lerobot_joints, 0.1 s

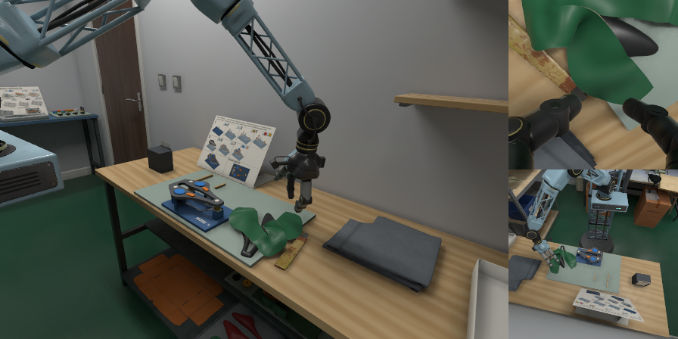R joints 30 51 -15 89 29 45 -106, 656 -451 134, 9 11 -99, 69 71 14, 44, tips 0 -25 176, 30 124 158, 0 43 178, -30 125 157. Torso joints 583. Base. Camera -36 -726 514, 79 50 -36, 55 -84 4
{"j1.pos": 29.8, "j2.pos": 51.5, "j3.pos": -15.3, "j4.pos": 88.6, "j5.pos": 28.9, "j6.pos": 44.7, "j7.pos": -106.4, "grip.pos": 29, "thumb_x.pos": 0.0, "thumb_y.pos": -24.8, "thumb_z.pos": 175.9, "index_x.pos": 30.3, "index_y.pos": 124.0, "index_z.pos": 157.7, "middle_x.pos": 0.0, "middle_y.pos": 42.6, "middle_z.pos": 177.9, "ring_x.pos": -30.3, "ring_y.pos": 124.6, "ring_z.pos": 157.1, "t1.pos": 582.9, "forward.pos": 0.0, "left.pos": 0.0, "turn_left.pos": 0.0}

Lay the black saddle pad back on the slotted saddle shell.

{"j1.pos": 27.3, "j2.pos": 51.6, "j3.pos": -17.3, "j4.pos": 88.3, "j5.pos": 28.2, "j6.pos": 44.5, "j7.pos": -102.2, "grip.pos": 29, "thumb_x.pos": 0.0, "thumb_y.pos": -24.9, "thumb_z.pos": 175.9, "index_x.pos": 30.3, "index_y.pos": 125.3, "index_z.pos": 156.5, "middle_x.pos": 0.0, "middle_y.pos": 42.9, "middle_z.pos": 178.0, "ring_x.pos": -30.3, "ring_y.pos": 123.7, "ring_z.pos": 157.6, "t1.pos": 582.9, "forward.pos": 0.0, "left.pos": 0.0, "turn_left.pos": 0.0}
